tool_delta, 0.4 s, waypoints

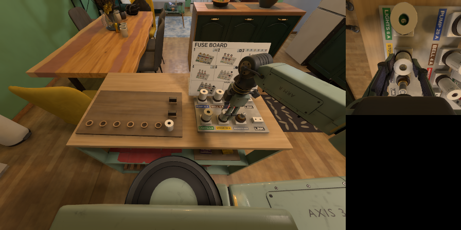R 258 450 346, 0 100 0, 1 0 100, 41. Base. Head 1 53. Camera 537, 0 80 60, 100 0 0

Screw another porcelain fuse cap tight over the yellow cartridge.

R499500500500500570494 B500500500 E503497
